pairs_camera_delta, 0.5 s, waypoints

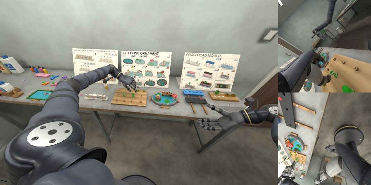R 341 113 500, -92 -23 32, 0 81 59, 96, tips 15 -12 123, 21 106 124, 4 106 125, -13 107 122, -28 104 102. L -47 -12 724, 44 70 56, -74 -6 66, 27, tips 15 -17 124, 15 -76 125, 6 -43 74, -10 -40 66, -21 -39 59. Base. Head 35 42. Camera 547, 0 -74 -67

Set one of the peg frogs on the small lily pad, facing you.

R: position x=+0 y=+0 z=+0 thumb thumb_x=+0 thumb_y=+0 thumb_z=+0 | L: position x=-1 y=+5 z=+6 rotation rx=+0.0 ry=+0.0 rz=+0.5 thumb thumb_x=+0 thumb_y=+0 thumb_z=+0 index index_x=+0 index_y=+0 index_z=+0 middle middle_x=+0 middle_y=+0 middle_z=+1 ring ring_x=+0 ring_y=+0 ring_z=+0 little little_x=+0 little_y=+0 little_z=-1 | base forward=+0 left=+0 turn_left=+0.0
